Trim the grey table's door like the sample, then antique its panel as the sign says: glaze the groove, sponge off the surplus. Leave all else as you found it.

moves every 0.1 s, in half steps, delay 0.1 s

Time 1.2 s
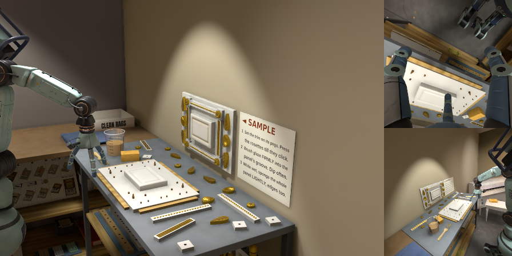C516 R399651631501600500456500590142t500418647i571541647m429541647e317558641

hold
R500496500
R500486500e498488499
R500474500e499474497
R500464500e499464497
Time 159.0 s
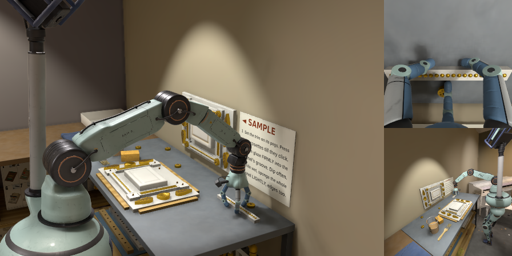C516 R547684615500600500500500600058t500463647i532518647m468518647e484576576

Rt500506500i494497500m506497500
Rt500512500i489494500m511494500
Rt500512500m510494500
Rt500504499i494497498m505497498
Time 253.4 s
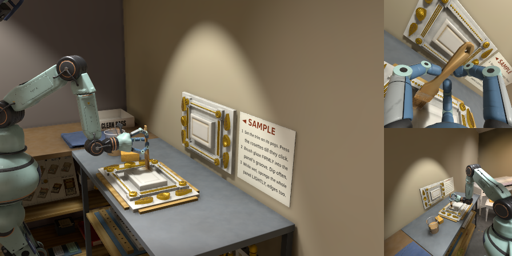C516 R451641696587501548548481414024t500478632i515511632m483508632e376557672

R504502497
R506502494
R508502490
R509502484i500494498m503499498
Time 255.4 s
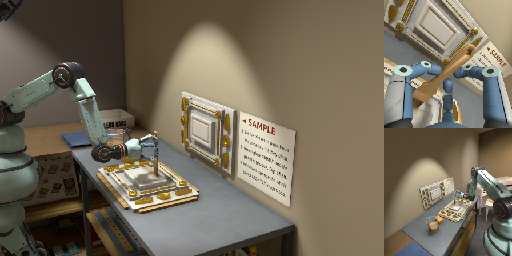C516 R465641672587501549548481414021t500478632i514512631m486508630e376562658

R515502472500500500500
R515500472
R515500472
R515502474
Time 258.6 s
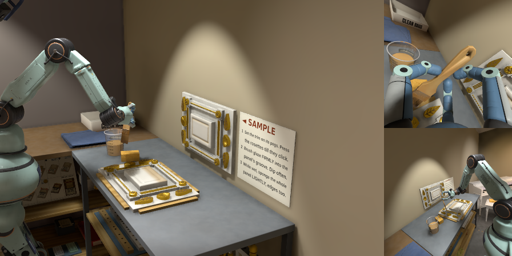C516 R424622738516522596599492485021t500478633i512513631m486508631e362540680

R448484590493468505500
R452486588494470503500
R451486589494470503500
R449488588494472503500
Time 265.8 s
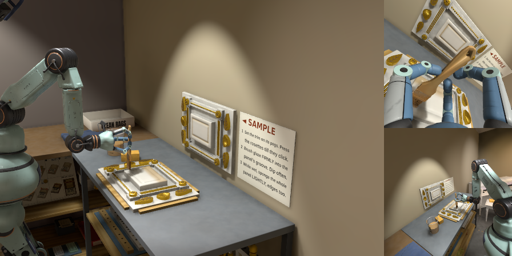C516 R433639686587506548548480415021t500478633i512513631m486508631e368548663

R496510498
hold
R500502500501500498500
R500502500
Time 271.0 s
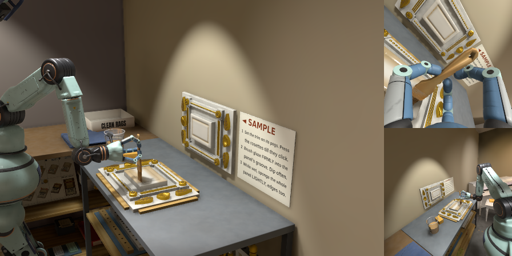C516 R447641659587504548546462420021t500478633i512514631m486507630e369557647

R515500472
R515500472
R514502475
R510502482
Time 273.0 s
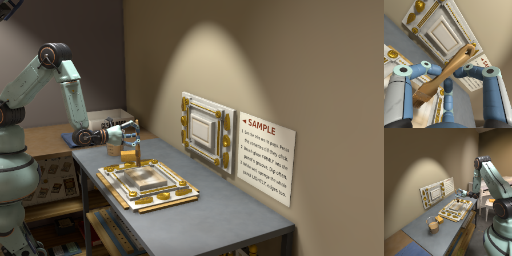C516 R443629680587509549549465420021t500478632i514512631m487508630e363543661

R469482597500496509500
R468480599500496509500
R467480601500498509500
R467480601500498509500
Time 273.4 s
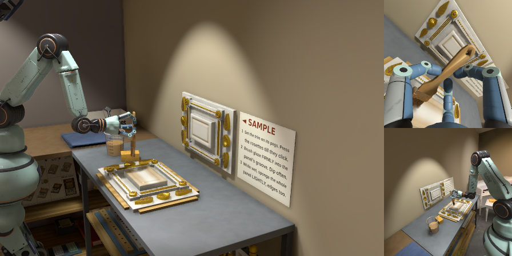C516 R436625702585515550552468421021t500478632i513512631m487508630e357535675

R469480602500496509500
R470480600500496509500
R467480601500498509500i499499499
R468482599500498509500
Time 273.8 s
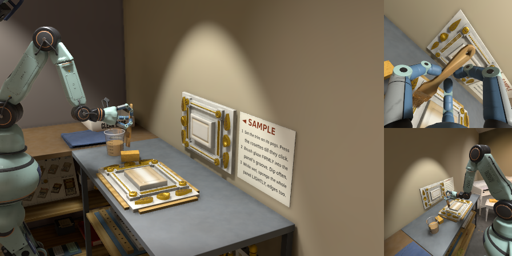C516 R429621724583521552556472422021t500478632i513512631m487508630e347528688

R467482601500496509500
R468482599500496509500
R469482602498498508500
R468486599499498506500
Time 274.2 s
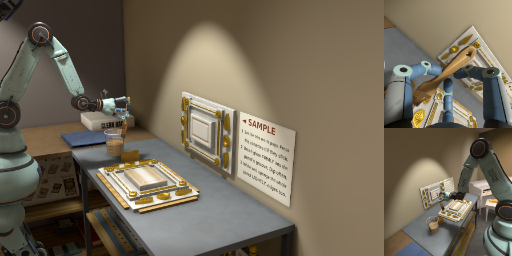C516 R421617747581526553558476423021t500478632i513513631m486508631e336524697

R467488601501498507500
R469488597501498507500
R470490595499498506500
R473492586
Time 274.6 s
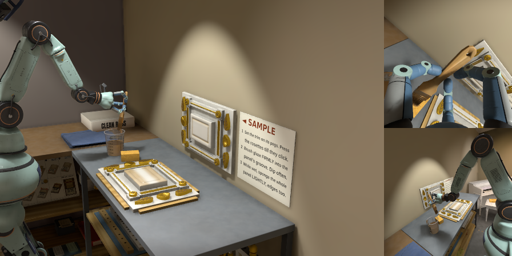C516 R414615768579530553560478423021t500478632i513513631m486508631e330523704

R477496570501498503500
R484498550501498503500
R490498535
R493498521
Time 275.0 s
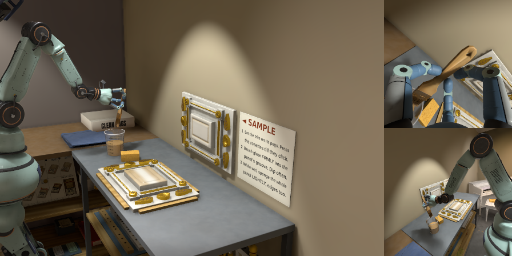C516 R410614782578532554561480424021t500478632i513513631m486508631e328524709

hold
hold
hold
hold
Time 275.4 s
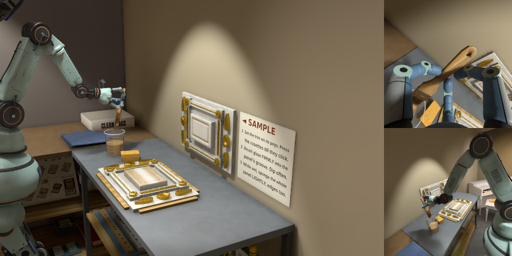C516 R409614784578532554561480424021t500478632i513513631m486508631e328524710

R498510499498500504500
R496524498499502506500
R496540498
R498554499
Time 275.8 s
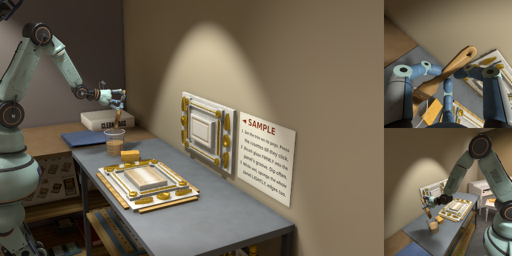C516 R409618784577534553561481423021t500478632i513513631m486508631e328525711

R498568499499500502500
R498578499
R500572500
R500558500
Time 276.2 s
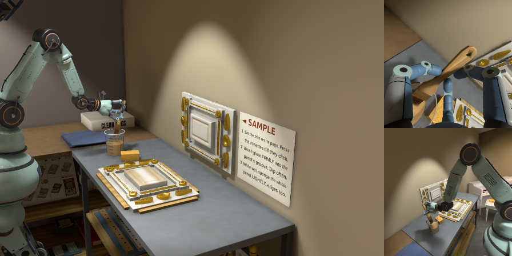C516 R409633784577535553561481423021t500478632i513513631m486508631e335531719

R498542499
R498528499
R500514500
hold
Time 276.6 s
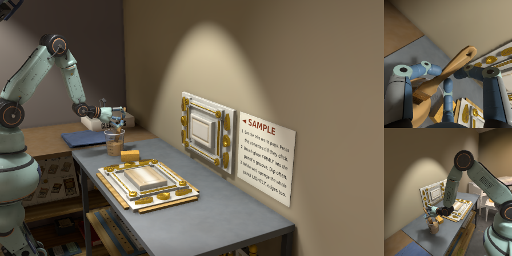C516 R408641784577535553561481423021t500478632i513513631m486508631e341538725

hold
hold
R500488500
R500474500
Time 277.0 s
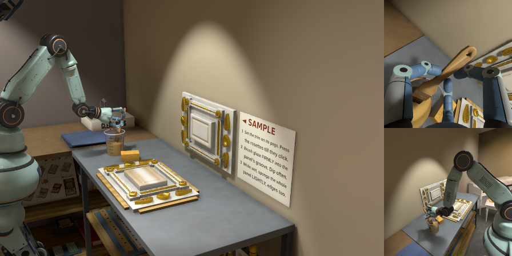C516 R409641784577535553561481423021t500478632i513513631m486508631e341538726

R500456500
R500442500
R498430499
R499422497
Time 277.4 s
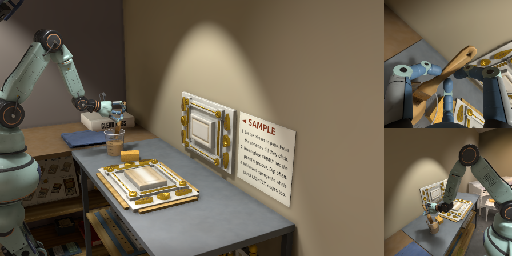C516 R409630784577535553561481423021t500478632i513513631m486508631e336532720

R503430490
R510444482500502500500
R517466468501506498500
R524484452501512498500
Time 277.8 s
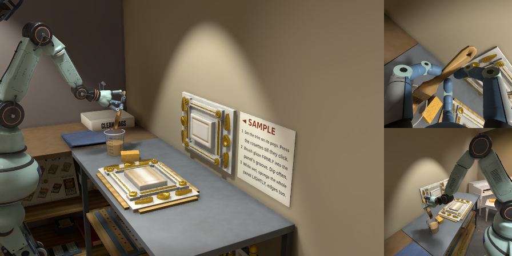C516 R410616781578535552561481423021t500478632i513513631m486508631e328524710

R532496433501518498500
R539502421502524496500
R542506411503530495500
R544508408503534495500
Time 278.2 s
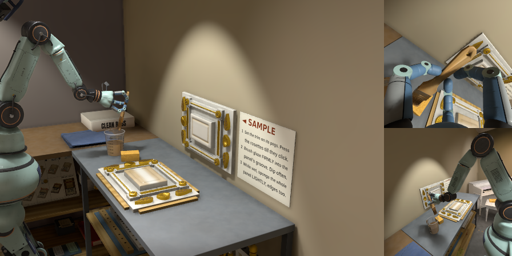C516 R417616765585533541548481414021t500478632i513513631m486508631e328523706

R544510408501536494500
R544512408501538494500
R547512407502542492500
R547514407500544491500
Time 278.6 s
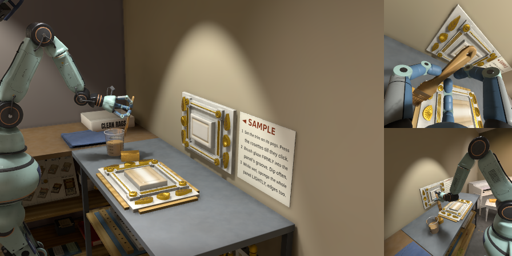C516 R427618744594528517523481405021t500478632i513513631m486508631e333525706

R546516409498546492500
R547516412499546493500
R548516410499546493500
R546516409498546492500
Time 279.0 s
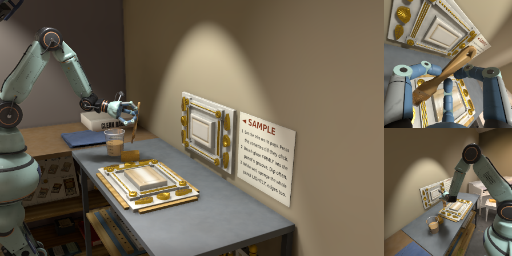C516 R438621723596523485489481402021t500478632i513513631m486508631e341530709

R545516411496546491500
R547516412496546491500
R550516409498546492500
R549516408497544494500
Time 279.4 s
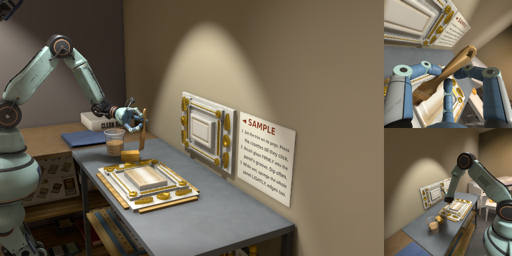C516 R448624702587517453456481412021t500478632i513513631m486508631e352538710

R548516410494542494500
R549516408494540494500
R549516408496538495500
R548516410496534495500
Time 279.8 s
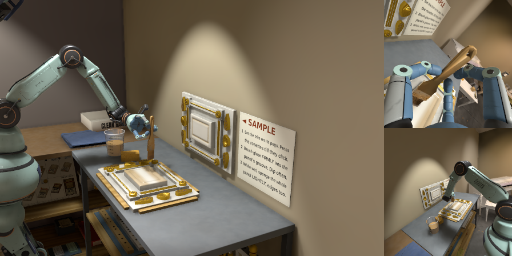C516 R458627681569512429431480430021t500478632i513513631m486508631e365549708

R545516415496528495500
R540518424496524498500
R528524445496518498500
R520532463496512498500t500504498i499498499
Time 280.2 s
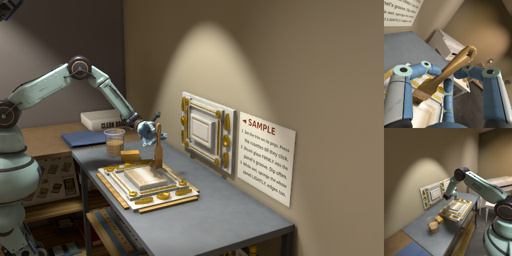C516 R466631663552508415417480447021t500478632i513513631m486508631e375560703

R511530481498506499500
R503524495500504500500
hold
R499504502
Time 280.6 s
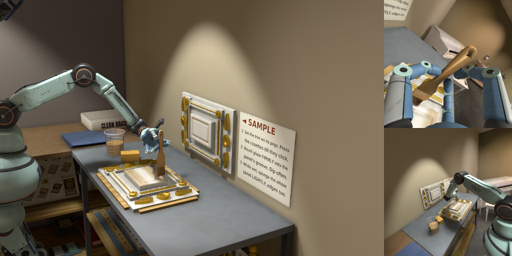C516 R468637659548507412415480452021t500478632i513513631m486508631e380568701

hold
hold
R502502501
R501506503
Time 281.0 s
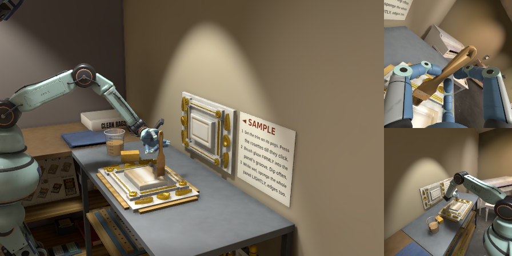C516 R468637659548507413415480452021t500478632i513513631m486508631e380569701

R498510504
R496510503500498500500
R498510504
R498510504
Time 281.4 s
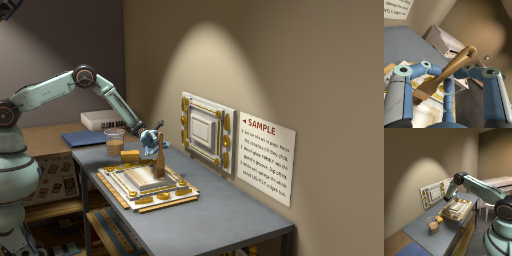C516 R468639660549507413415480451021t500478632i513513631m486508631e381570702

R498510504
R498510504497498501500
R499508502
R500506500500500500500
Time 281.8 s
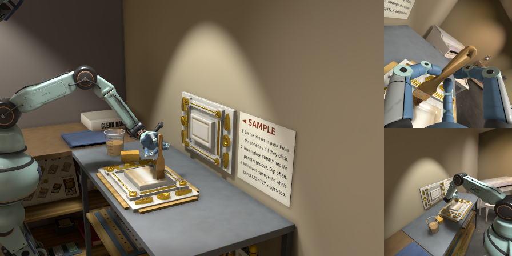C516 R467641661549506413416479450021t500478632i513513631m486508631e381571702

hold
R500500500
hold
hold
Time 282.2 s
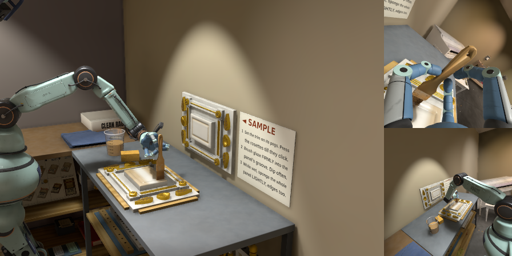C516 R467641661549507413415480451021t500478632i513513631m486508631e381572702

hold
hold
hold
R500500500499500502500
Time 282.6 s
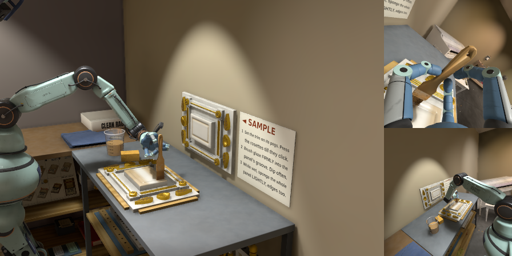C516 R467641661549507413416480451021t500478632i513513631m486508631e381572702

R500500500495500509500
R502500501491500516500
R502500501489500519500
R500500500489500519500
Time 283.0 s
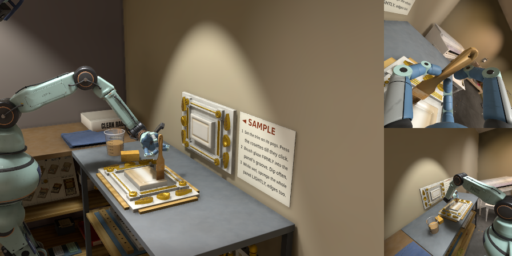C516 R468641661549507413417471452022t500478633i512514631m486507631e381572702

R500500500493500512500
hold
hold
Rt500504498i501495500m501497498
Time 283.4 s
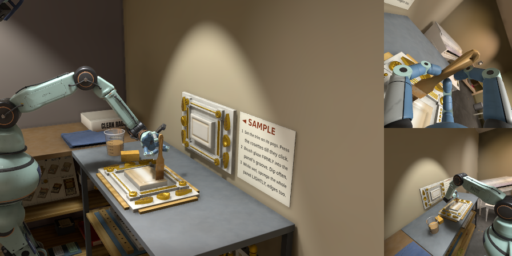C516 R468641661548507413420463453022t500478633i511514630m485507631e381572702

R496502498
R491502495497500501500
R489502491
R485502490
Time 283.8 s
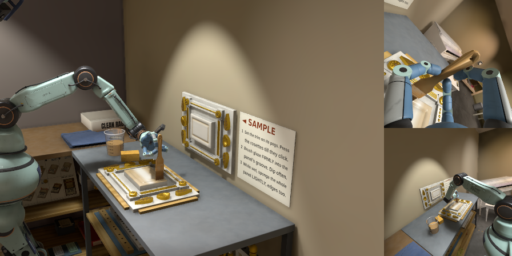C516 R467641660548506413420463453022t500477633i511514630m485506630e381572702

R480500487i503495500m502499499
R475500486
R474502485
R475502484
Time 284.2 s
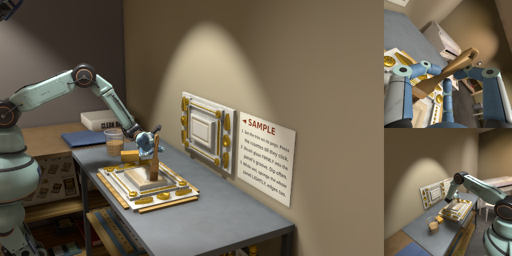C516 R462641658548506413420463453022t500477633i512513631m486507630e380569701

R473502483
R472500485
R472500485
R473500483
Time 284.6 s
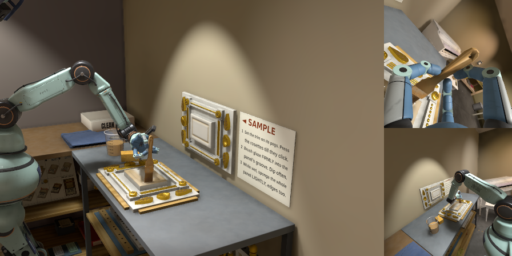C516 R456641654549506413420463453021t500477633i513513631m486507630e379565700

R473500483
R475500484
R479500488
R486502492
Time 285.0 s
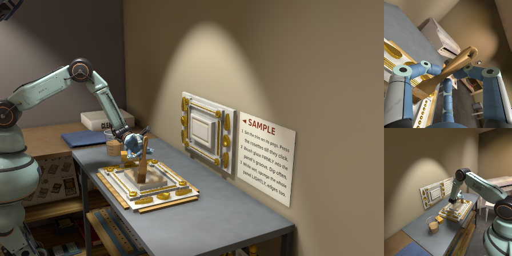C516 R451641651548506413420463453021t500477633i513512631m486507630e378562698

hold
hold
R500500500
hold
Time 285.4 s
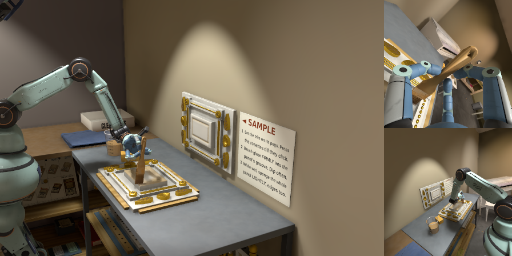C516 R449641650548506413420463453021t500477633i513512631m486507630e377562698

R500498500
R500490500
R500480504t500505497i499498499m499497499
R498476520503500499500
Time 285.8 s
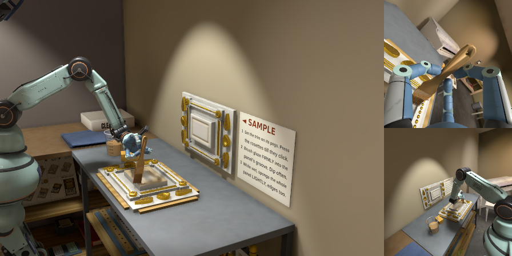C516 R449639650548506413420463453021t500477633i513511631m487508630e377561698

R500480537504500497500
R500488557503500495500
R498496574505500491500
R498500590506500489500
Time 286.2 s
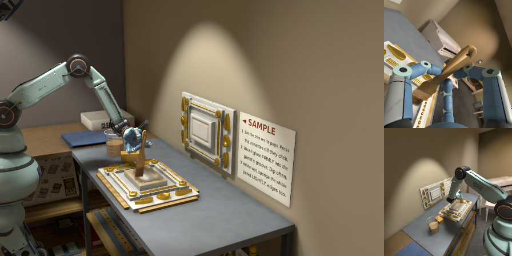C516 R449636660548507413419466452021t500478632i513512631m486508630e374558702

R498498599506500489500
R497500601506500489500
R496500589506500489500
R498502574504500493500
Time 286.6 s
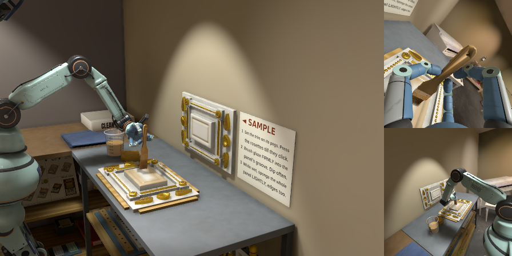C516 R448636681549507413417475451021t500478632i513512631m486508630e372561713

R498500561503500495500
R499502543
R500504525
R500504512
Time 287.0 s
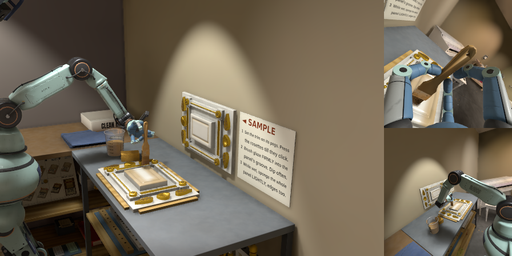C516 R448636693549507413416479450021t500478632i513512631m486508630e370564720

Ri499499499
hold
hold
R500502500
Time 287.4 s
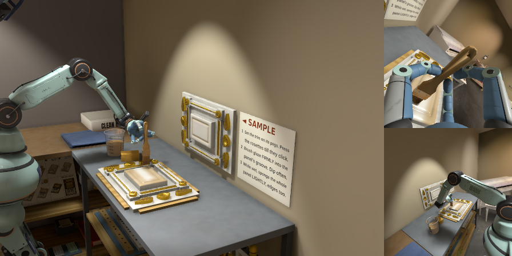C516 R448637694549507413416479450022t500478632i512513630m486508630e370565721

R500506500501500498500
R502510501
R502510501503502499500
R501510503
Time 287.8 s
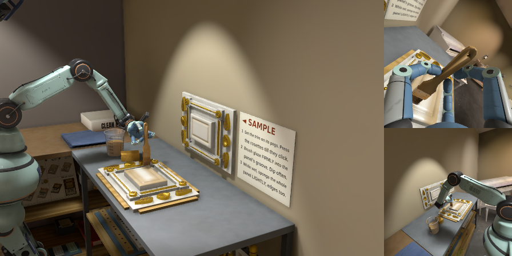C516 R448638694549507413416480450022t500478632i512513630m486508630e370566722

R501508503
R501508503
R501508503
R501508503501502498500
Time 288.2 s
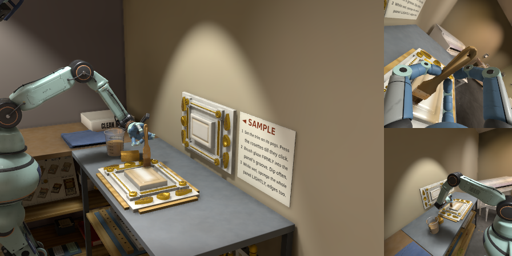C516 R448640695549508413415480451022t500478632i512513630m486508630e371567722

hold
R500504500
hold
R500502500
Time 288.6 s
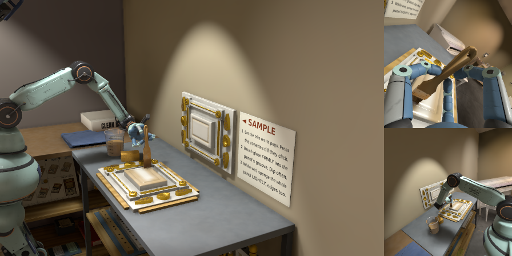C516 R448641695548508413415481452022t500478632i512513630m486508630e371569723

R500502500
hold
R500502500
R500504500
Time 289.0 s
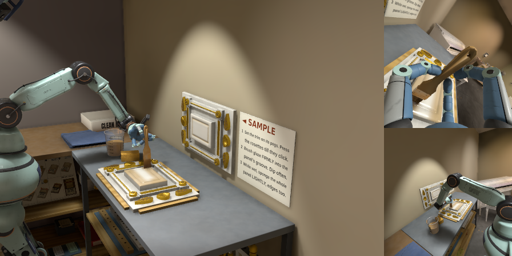C516 R449641695548508413415481452022t500478632i512513630m486508630e372569723

hold
R500498500
hold
hold
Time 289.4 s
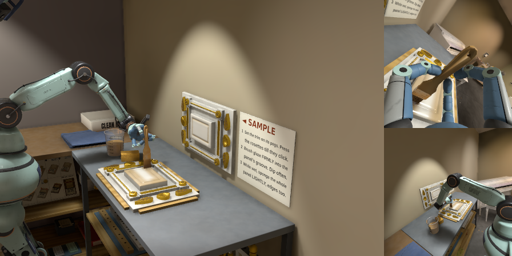C516 R449641695548508413415481452022t500478632i513513630m485508630e372569723

hold
hold
hold
R500500500495500509500
